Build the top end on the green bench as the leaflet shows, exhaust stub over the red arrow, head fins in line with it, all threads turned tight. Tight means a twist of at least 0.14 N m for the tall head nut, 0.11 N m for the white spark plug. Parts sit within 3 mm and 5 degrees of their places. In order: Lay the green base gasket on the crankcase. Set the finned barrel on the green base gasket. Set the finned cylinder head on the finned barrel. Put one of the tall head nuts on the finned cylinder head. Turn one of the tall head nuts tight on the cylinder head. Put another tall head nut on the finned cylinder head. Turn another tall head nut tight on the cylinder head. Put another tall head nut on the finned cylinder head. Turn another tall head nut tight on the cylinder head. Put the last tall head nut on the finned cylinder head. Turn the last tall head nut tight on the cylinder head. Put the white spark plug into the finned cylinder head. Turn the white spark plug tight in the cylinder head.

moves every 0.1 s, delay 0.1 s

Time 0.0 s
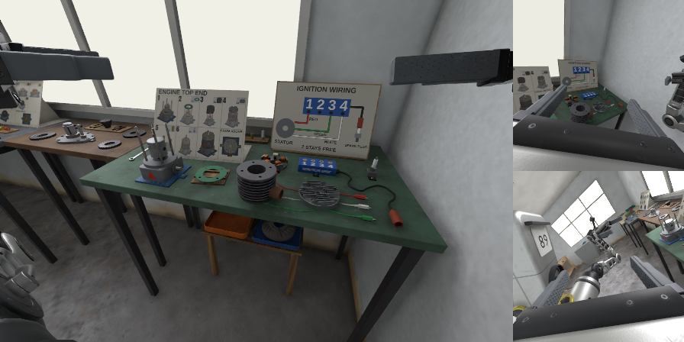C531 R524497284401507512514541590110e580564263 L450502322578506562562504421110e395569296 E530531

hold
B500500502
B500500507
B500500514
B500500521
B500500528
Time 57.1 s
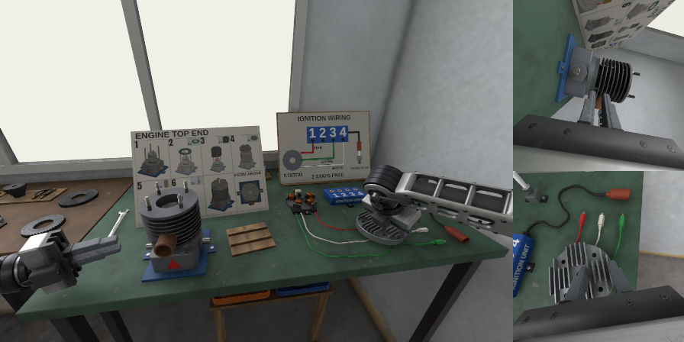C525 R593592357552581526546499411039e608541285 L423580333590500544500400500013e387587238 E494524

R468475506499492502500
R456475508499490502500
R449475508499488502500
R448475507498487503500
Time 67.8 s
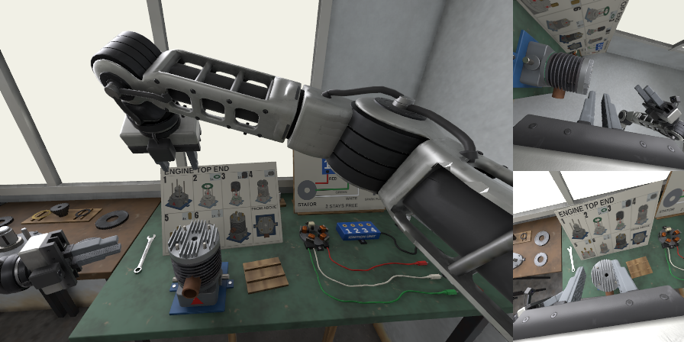C524 R458541348493581558599500512049e531515302 L423580333590500544500400500013e387587239 E494524

B513501547
R499500500 B514501551
B516501556
L500500499 B517501561
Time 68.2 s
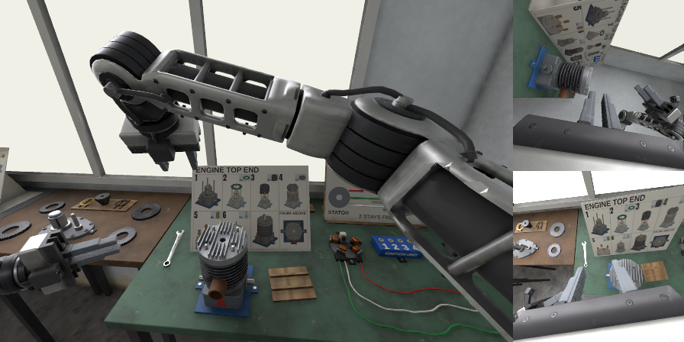C525 R457541348493581558599500512049e532515302 L422580333590500544500400500013e387587239 E494524

R499500500 B518501565
R499500500500499500500 B519501569
B521501573
B522501576
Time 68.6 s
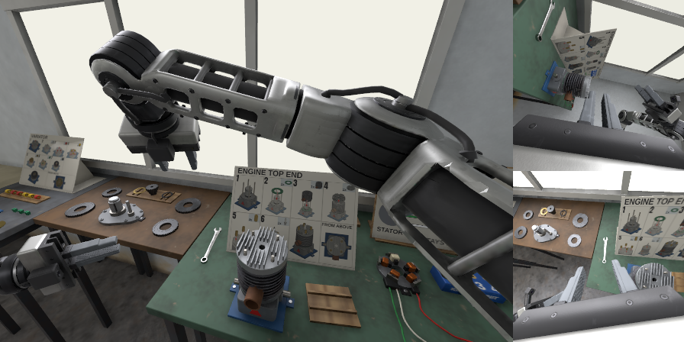C524 R457541348492581558599500513049e532515301 L422580333590500544500400500013e387587240 E494524

B522502578
L499500500500499500500 B523502581
R499500499 B523502583
L500500500 B524502585
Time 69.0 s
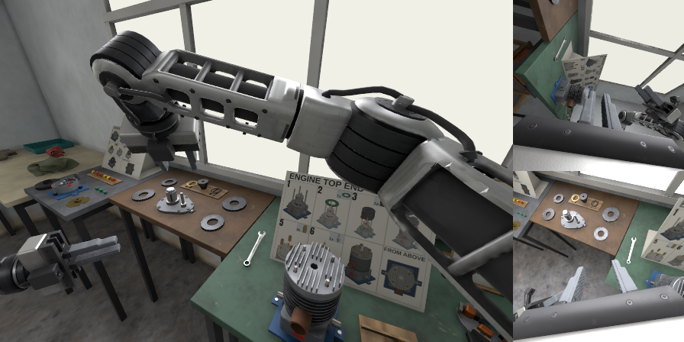C524 R457541348492581558599500513049e533515301 L422580333589500545500400500013e388587240 E494524

B524502586
B524502587
B524502587
B525502587
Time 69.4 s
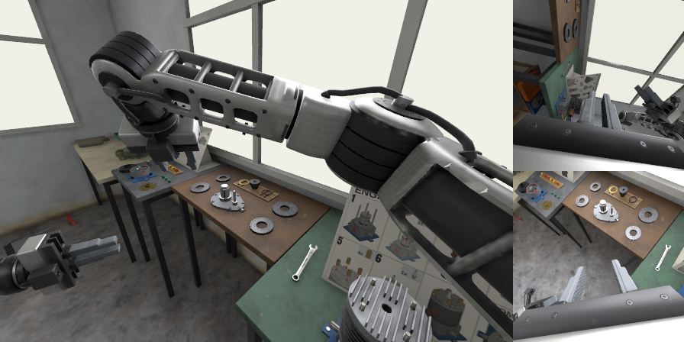C525 R457541348492581558599500513049e533515301 L422580333589500545500400500013e388587240 E494525

B525501587
L500500500 B524502586
B524502585
B523502583
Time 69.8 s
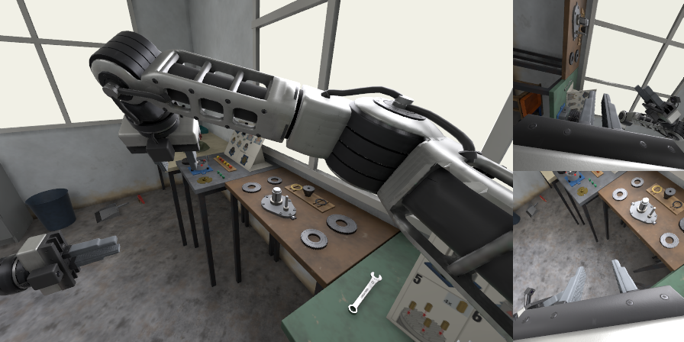C525 R457541348492581558599500513049e532515301 L422580333589500545500400500013e387587239 E494525

B523501581
B522502579
B521502576
B520501572
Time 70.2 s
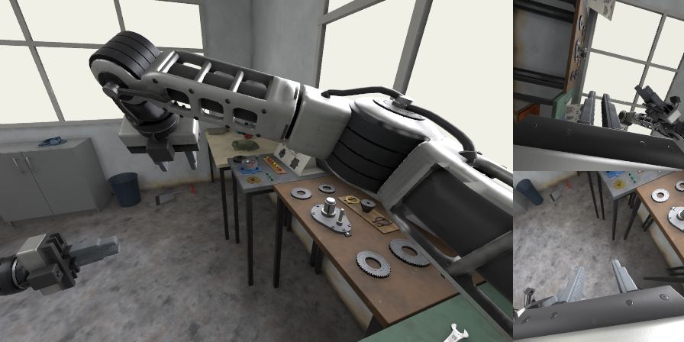C525 R457541348492581558599500513049e532515301 L422580333589500545500400500013e387587239 E494524

B519501569
B518501565
B517501561
R500500500 B516501556
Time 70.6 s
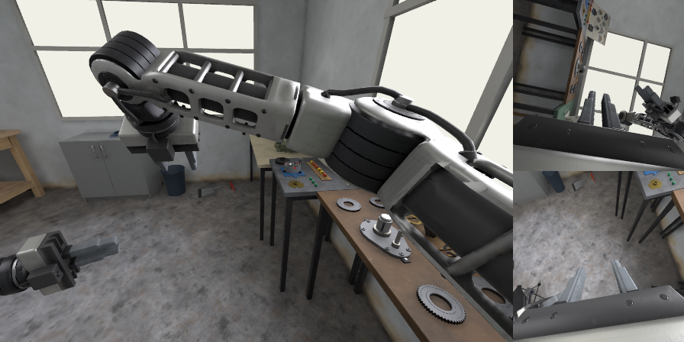C525 R457541348492581558599500513049e532515302 L422580333589500545500400500013e387587239 E494524

L501500500 B515501551
B513500546
L501500501500501500500 B512500541
B510500536
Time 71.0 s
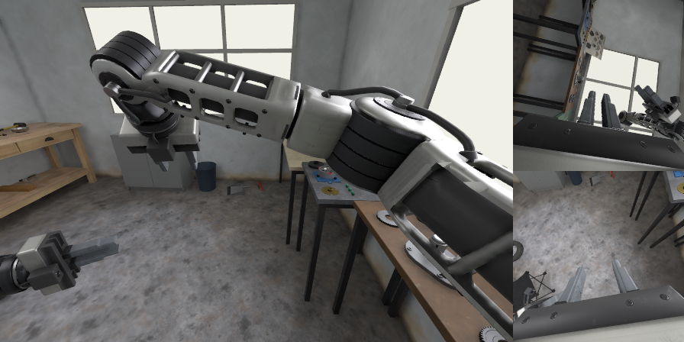C525 R457541348492581558599500513049e531515302 L422580333589500545500400500013e387587238 E494525

R501500500 B508500530
B507500524
B505500518
L501500500 B504500512
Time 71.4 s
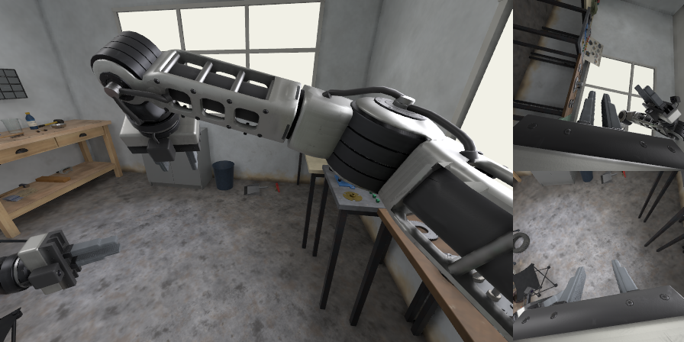C524 R457541348492581558599500513049e531515303 L422580333590500544500400500013e387587238 E494524

R501500501500501500500 L501500500 B502500507
B498500501
B490500497
B479500494
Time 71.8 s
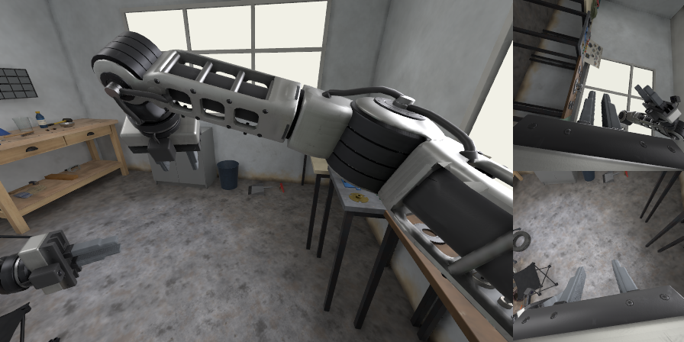C525 R458541348493581558599500512049e530515303 L423580333590500544500400500013e387587238 E494525

B469501491
R500498497 B460501488
B452501485
B445500483
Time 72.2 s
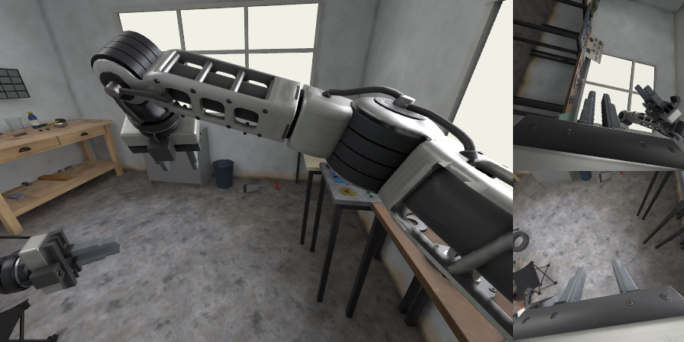C525 R458541348493581558599500512049e530515306 L423580333590500544500400500013e387587240 E494525

B439501482
B435501481
B432501480
R500500500 L500500500 B431501479
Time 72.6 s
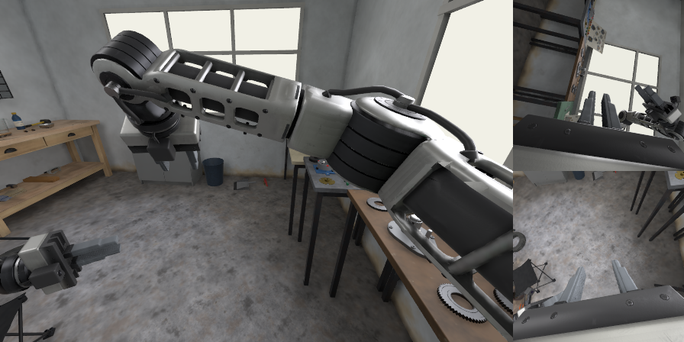C524 R458541348493581558599500512049e529515307 L423580333590500544500400500013e386587241 E494524

B431502479
B433502479
B437501481
L500500501 B442501482
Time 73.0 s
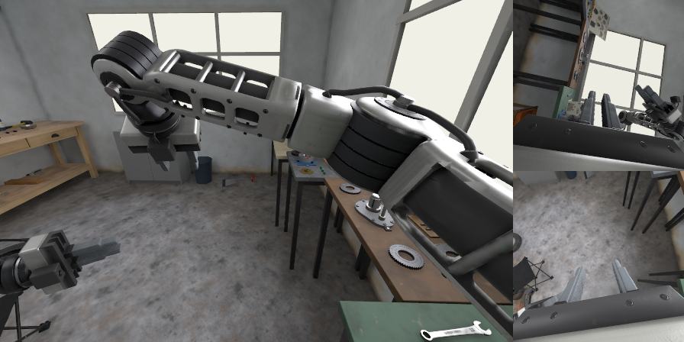C524 R458541348493581558599500512049e529515307 L423580333590500544500400500013e387587241 E494524

L500500501 B447501484
B454501486
B463500489
B473500492
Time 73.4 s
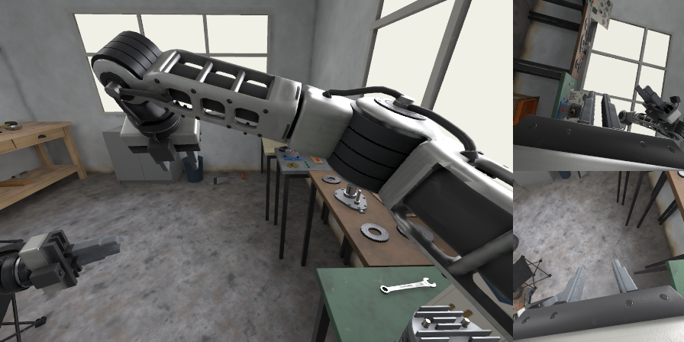C524 R458541348493581558599500512049e530515306 L423580333590500544500400500013e387587240 E494524

B483500495
B492500498
hold
hold
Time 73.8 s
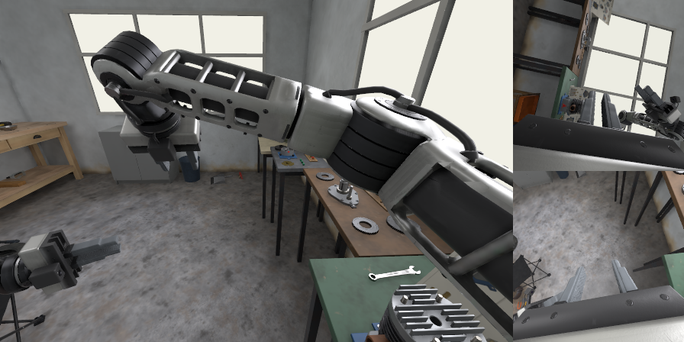C524 R458541348493581558599500512049e530515304 L423580333590500544500400500013e387587238 E494524

hold
hold
hold
hold
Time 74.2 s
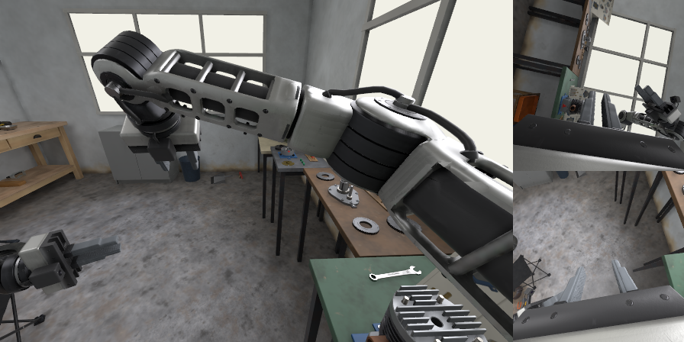C524 R458541348493581558599500512049e530515303 L423580333590500544500400500013e387587238 E494524

E498500
E484502
E457507
E423514
E392520
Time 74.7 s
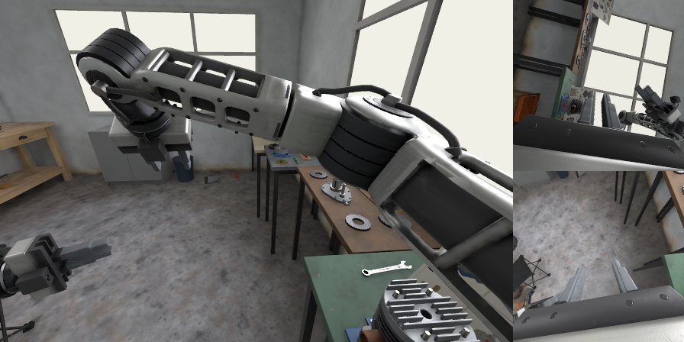C525 R451541345489581558598500518049e526515305 L417580328587500550500400500013e387587232 E491525

E370524
E363526
E371524
E393520
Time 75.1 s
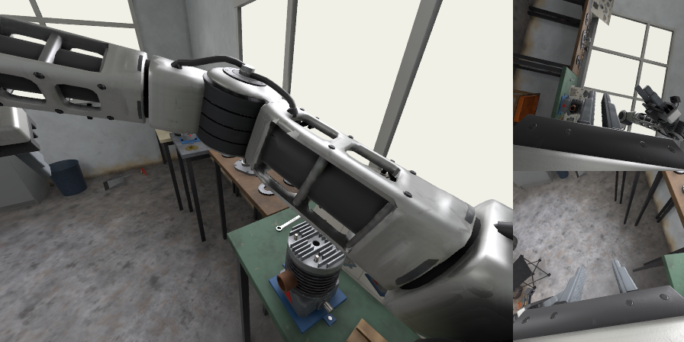C530 R400539309463581545578500563049e485513310 L378578278553500585500400500013e398585179 E462530

E428513
hold
hold
hold
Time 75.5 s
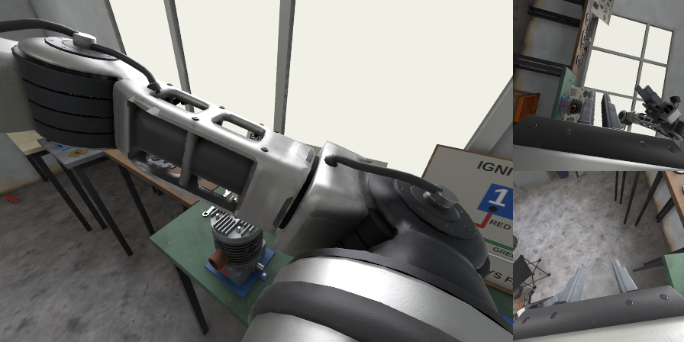C534 R377537269449581529549500587049e456511300 L369576232518500598500400500013e424583146 E441534

hold
hold
hold
R501500501500500500478
R505501506500500502500
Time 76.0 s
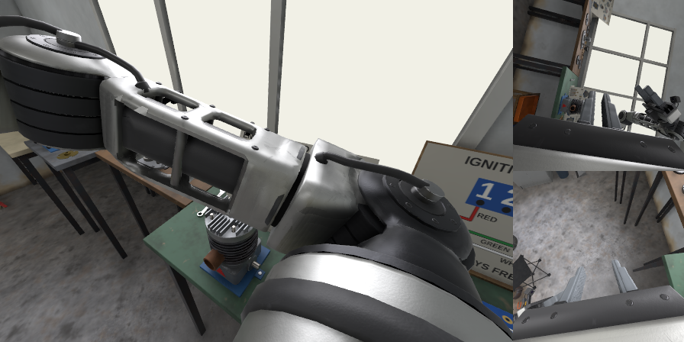C534 R377537267449581528548500588049e455511300 L369576229516500599500400500013e425583145 E440534

R510501513500500506500
R519502524500499510500
R527502532500499513500
R532503538500499515500
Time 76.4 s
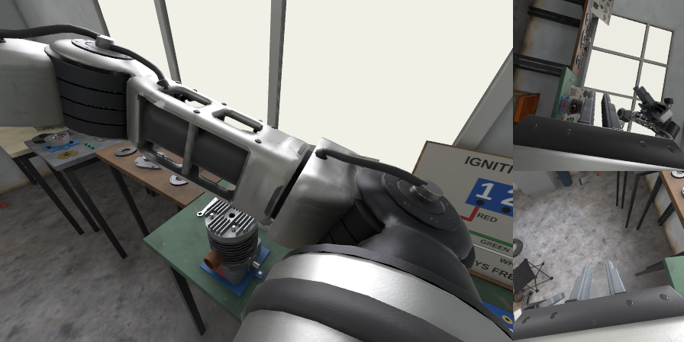C534 R381537272442576528547504588027e459512310 L369576229516500599500400500013e425583145 E440534

R533504541501499515500
R534504543502500512500
R533503545503501510500
R532503546503502509500
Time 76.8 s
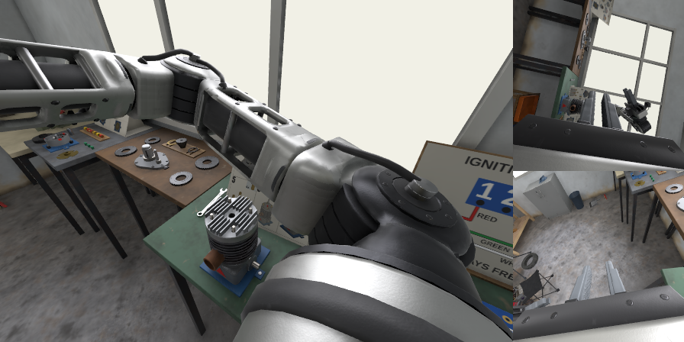C534 R395539289427562528544512589027e475518333 L369576229516500599500400500013e425583145 E440534

R531504547503502508500
R530504549504503506500
R527503550505503504500e553509522
R524503551505504502500e551507516
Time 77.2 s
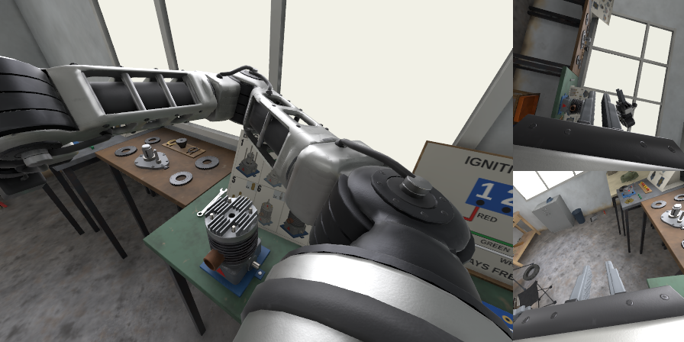C534 R409540309421551533545513588027e496524347 L369576229516500599500400500013e425583145 E440534

R523503552504505500500e550508512
R523504553504505499500e549509508
R524503553504505499500e548508504
R528503550504505498500e547505500
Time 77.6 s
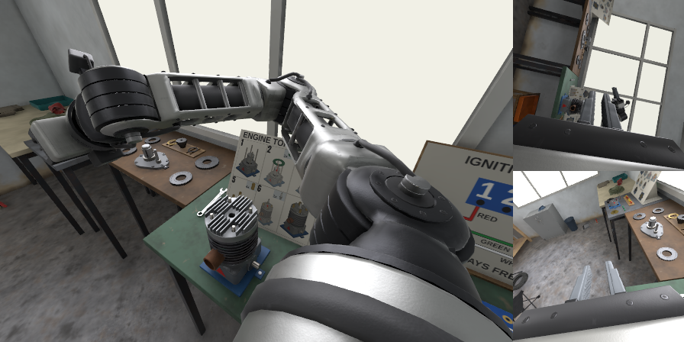C534 R419542331422548541550508586027e518527353 L369576229516500599500400500013e425583145 E440534

R533504547504505497500
R538503542503505496500
R543504539502506494500
R546503536502506493500
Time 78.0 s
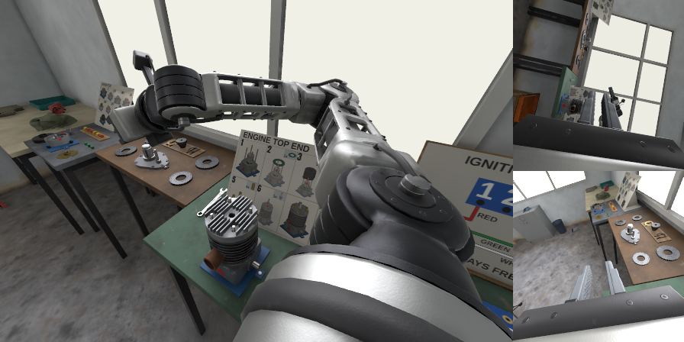C534 R433543351428549549557501582027e538530351 L369576229516500599500400500013e425583145 E440534

R547503535501506493500
R547503534501506493500
R548503533501506493500
R550504529500506493500
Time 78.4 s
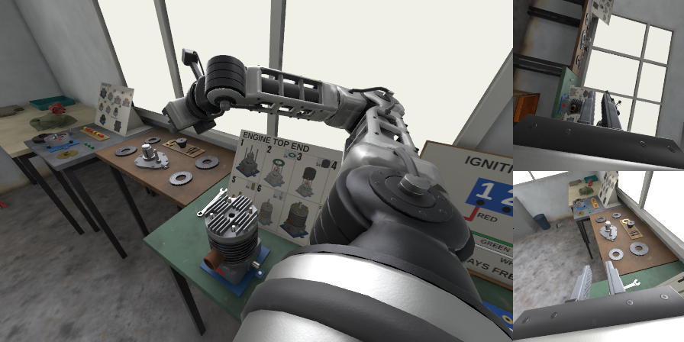C534 R453544366437554556563494577027e557533345 L369576229516500599500400500013e425583145 E440534

R552504524499506492500
R555504517497506491500e531508476
R557504512496506490500e528508476
R557504509495506490500e526510476
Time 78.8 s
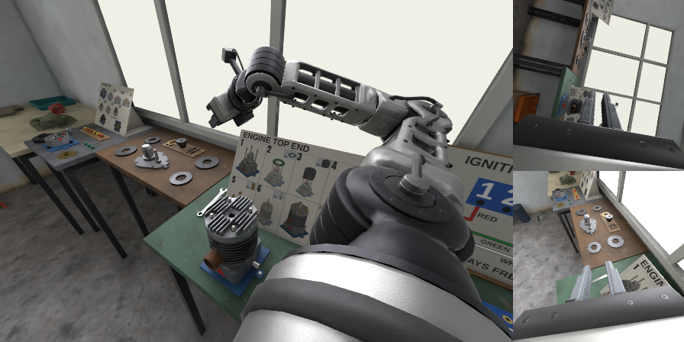C534 R476546376449562560568487572027e571535335 L369576229516500599500400500013e425583145 E440534

R558505508495507490500
R558505508494507490500
R558505509493507490500
R557504510491507491500
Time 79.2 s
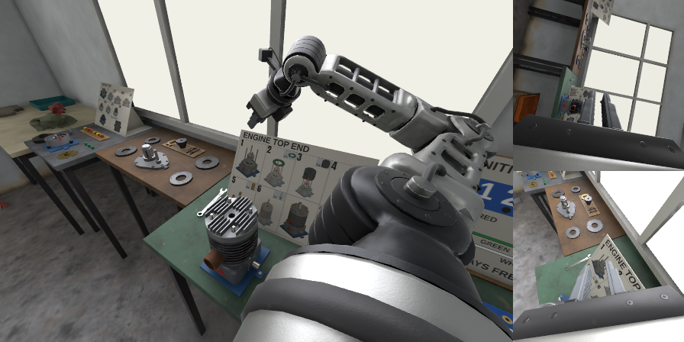C534 R500548380464573558573483566027e582539325 L369576229516500599500400500013e425583145 E440534

R557505511489507491500e508500488
R557506512487507491500e505500493
R556507512486507491500e503496496
R555511513485507492500e500493500
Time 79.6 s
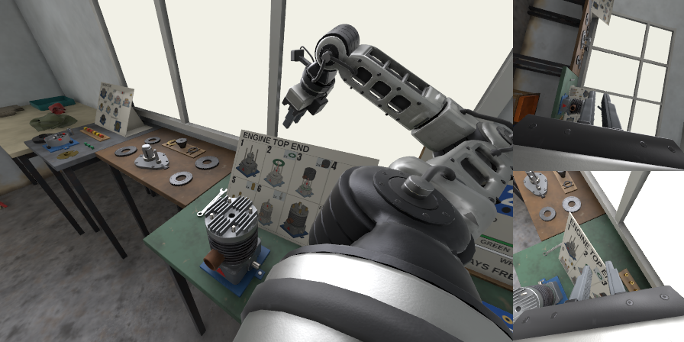C534 R525550384479585549577483562027e586538318 L369576229516500599500400500013e425583145 E440534

R553516514484507493500e499492502
R550524515483508494500e498492504
R546529515483507495500
R543532514483507496500e494486509 Le500500500
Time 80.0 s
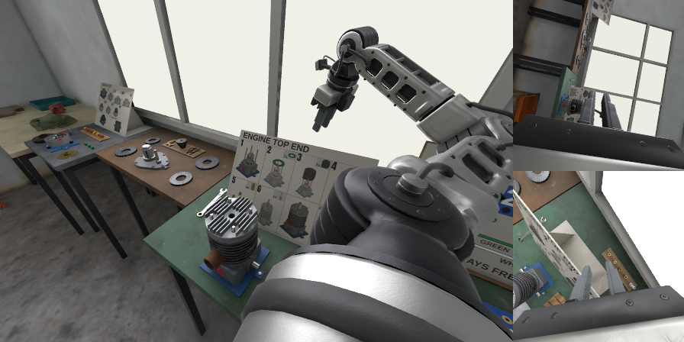C534 R548557390492596528581490557027e586536319 L369576229516500599500400500013e425583145 E440534

R539531514484506496500
R533528512487505496500
R525524509490504497500
R515519505494503498500
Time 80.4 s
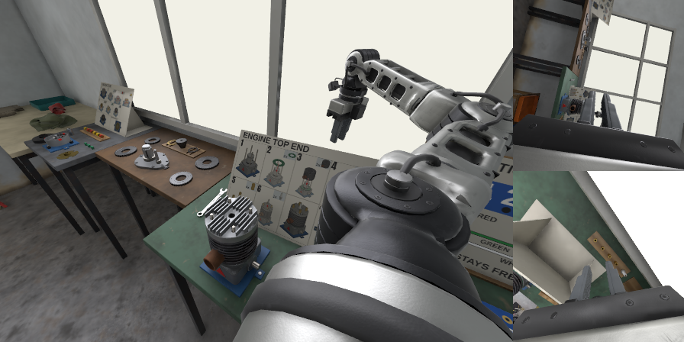C534 R564570395498600505586499551027e582532324 L369576229516500599500400500013e425583145 E440534

R506515503
R501509501
hold
hold
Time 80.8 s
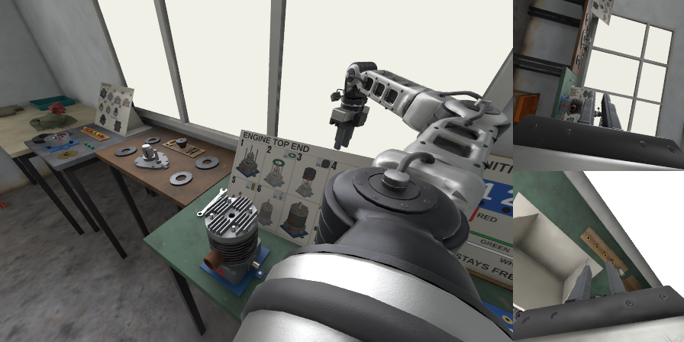C534 R568576396500600500587500549027e580532326 L369576229516500599500400500013e425583145 E440534

hold
hold
hold
R500500501
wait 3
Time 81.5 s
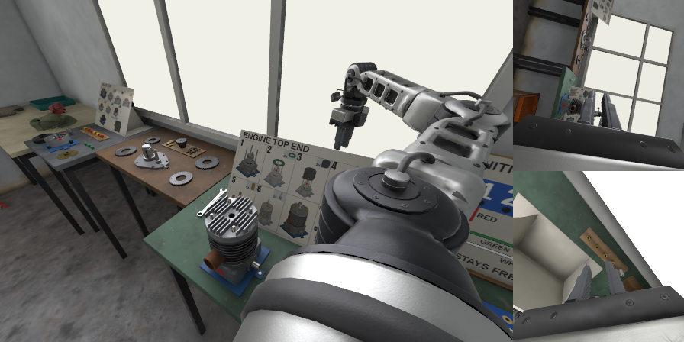C534 R568576397500600500587500549027e580532326 L369576229516500599500400500013e425583145 E440534

hold
Re500487499
Re500479498
Re499478498
Re498479498
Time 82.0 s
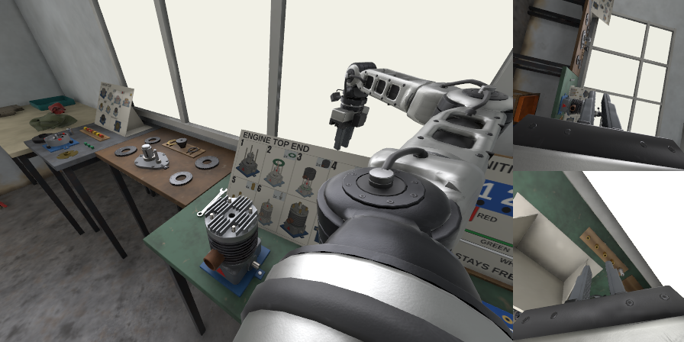C534 R568576396500600500587500549027e580527326 L369576229516500599500400500013e425583145 E440534

Re496479500
Re495479500
Re494479500
Re492478501
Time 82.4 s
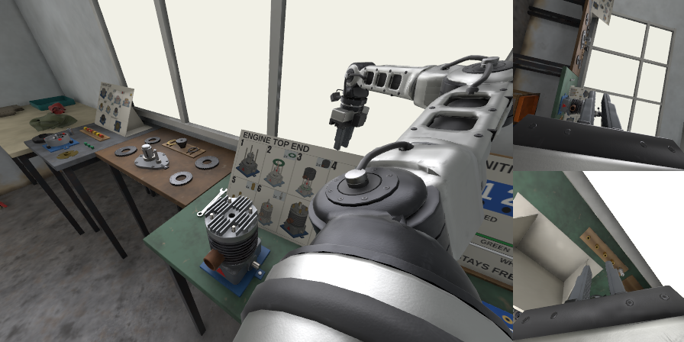C534 R568576397500600500587500549027e579518325 L369576229516500599500400500013e425583145 E440534

Re491479501
Re490480502
Re488480502
Re487481503
